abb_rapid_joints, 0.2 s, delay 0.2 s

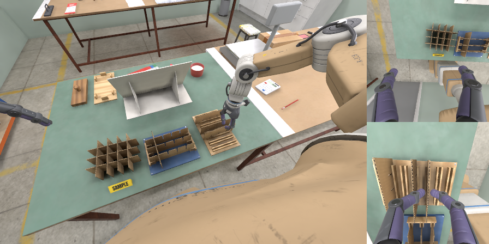R joints 90 51 -123 97 -58 -2 -40, 345 -384 99, -4 1 -100, -100 8 4, 10, tips 0 -14 146, 0 13 147. L joints 141 26 -126 101 -72 41 -113, 384 255 415, 0 0 -100, 0 -100 0, 126, tips 0 75 146, 0 -74 147. Torso joints 599. Base. Head -25 55. Camera 82 -31 677, 52 -24 -82, -42 -91 0
T_ROB_R: MoveAbsJ [90.1,50.7,-123.2,97.0,-58.1,-2.1,-40.0], vmax, fine, tool0;
T_ROB_R: g_MoveTo 10.0;
T_ROB_R: Set_thumb [0.0,-13.9,145.9];
T_ROB_R: Set_index [0.0,12.7,146.6];
T_ROB_L: MoveAbsJ [140.9,26.0,-125.9,101.2,-72.1,41.4,-112.7], vmax, fine, tool0;
T_ROB_L: g_MoveTo 126.1;
T_ROB_L: Set_thumb [0.0,74.6,146.0];
T_ROB_L: Set_index [0.0,-74.0,146.6];
Set_torso [598.5];
Set_base [0.0,0.0,0.0];
Set_head [-24.9,55.0];

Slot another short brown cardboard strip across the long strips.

T_ROB_R: MoveAbsJ [87.9,49.9,-123.4,95.0,-56.3,-2.6,-40.9], vmax, fine, tool0;
T_ROB_R: Set_thumb [0.0,-13.1,146.5];
T_ROB_R: Set_index [0.0,12.7,146.7];
